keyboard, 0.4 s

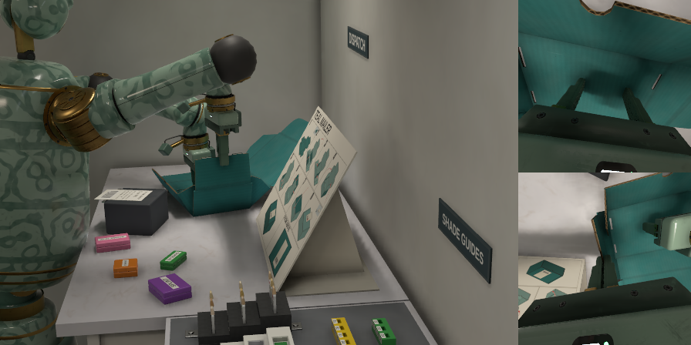R -100 473 1792, 0 100 1, -36 0 93, 2. L -169 595 1934, 5 100 2, -32 0 95, 69. Base. Camera 610, -1 27 96, 100 3 0

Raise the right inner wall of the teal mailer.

R> a1 r8 w1 e1 z36
